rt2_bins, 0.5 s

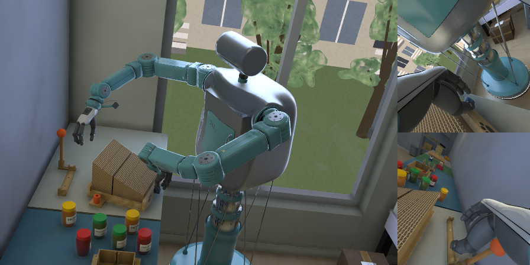R 580 -304 962, 6 22 -97, 86 48 16, 52, tips 15 13 124, 21 81 126, 4 80 125. L 347 -40 844, 6 -6 -100, 93 36 4, 23, tips 17 -27 124, 24 -59 126, 4 -71 126. Base. Camera 1153 1294 1941, -51 -72 -46, -85 51 14

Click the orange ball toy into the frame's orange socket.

0 164 87 154 101 135 67 119 128 128 128 128 128 128 128 128 128 128 128 156 128 128 128 156 127 130 129 127 124 128 128 129 128 128 128 128
